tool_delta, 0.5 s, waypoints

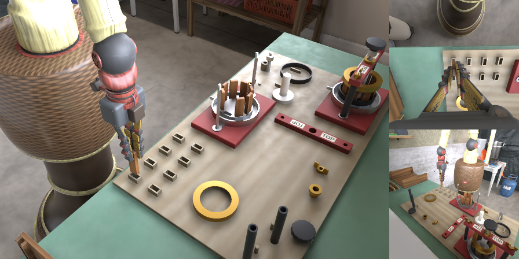R -154 656 613, 0 100 0, 58 0 82, 8. Camera 1530, 0 69 73, 100 0 0

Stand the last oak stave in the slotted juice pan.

R524568454499500436492
